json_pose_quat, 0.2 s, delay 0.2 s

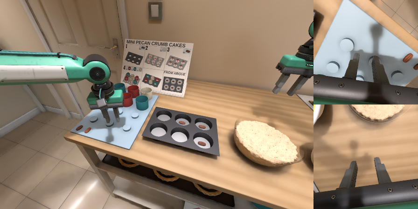R 520 -483 1014, 0 0 -100, 32 95 0, 36. L 496 166 906, 0 0 -100, -10 99 0, 27. Base. Head -1 38. Camera 141 -3 1256, 79 -2 -62, -2 -100 0
{"right": {"position": [0.520, -0.483, 1.014], "rotation": [0.001, 0.163, 0.987, 0.000], "gripper": 0.036}, "left": {"position": [0.496, 0.166, 0.906], "rotation": [0.000, 0.050, -0.999, 0.002], "gripper": 0.027}, "base": [0.000, 0.000, 0.000], "head": [-0.021, 0.662]}

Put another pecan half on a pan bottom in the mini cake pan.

{"left": {"position": [0.487, 0.259, 0.903], "rotation": [0.000, -0.134, -0.991, 0.001]}}
